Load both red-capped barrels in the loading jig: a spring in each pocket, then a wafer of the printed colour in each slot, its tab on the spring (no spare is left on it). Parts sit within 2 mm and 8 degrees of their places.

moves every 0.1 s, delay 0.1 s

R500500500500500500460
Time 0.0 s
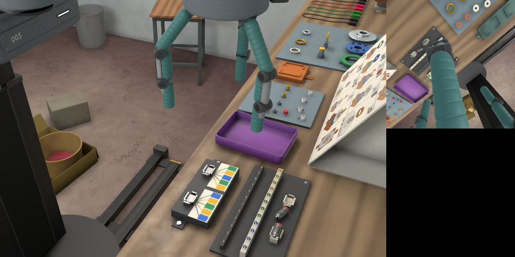C537 R513580368501600500459500409128e466484397

R501505503500500500460
R503513507500500500460
R505523512500500500460
R507530516500500500460
R508534519500500500460
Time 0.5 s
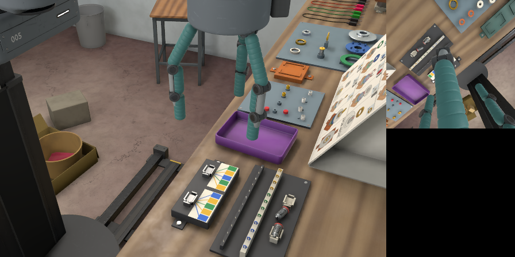C537 R515589372500600500459500409100e470486398

R508535519500500500460
R507531517500500500460
R506525514
R504517509500500500500
R502509505
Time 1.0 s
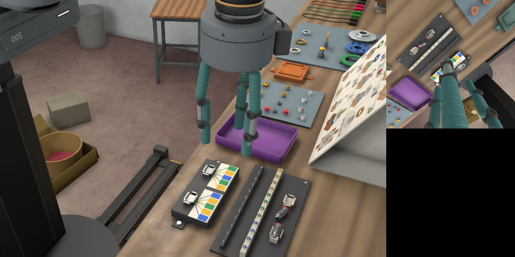C537 R518603380500600500458500409059e477491400

R501503502
hold
hold
hold
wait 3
R505517494500500500479
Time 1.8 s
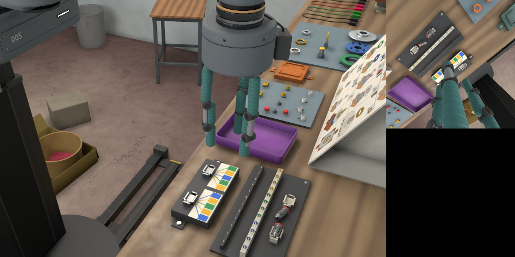C537 R518605381500600500458500409051e479492400

R511534489
R514543486
R514541486500500499500
R508528491
R504514496
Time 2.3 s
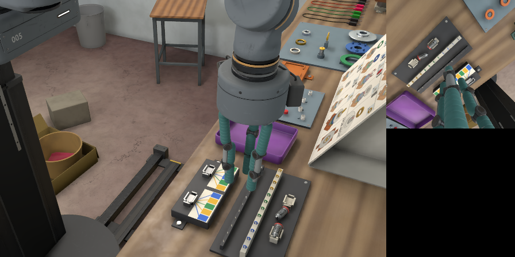C537 R524623376499600501458500409030e488504394

R502504498
hold
hold
hold
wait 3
R513512494500500500491
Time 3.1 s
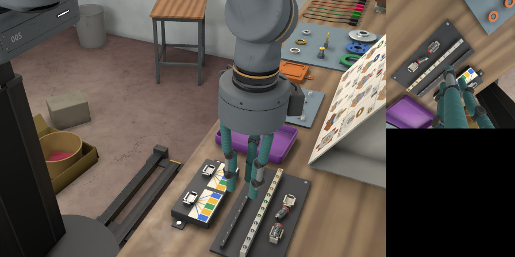C537 R525624375500600500458500409030e489507393

R526524488
R533530485
R533529485
R522519490
R511509495
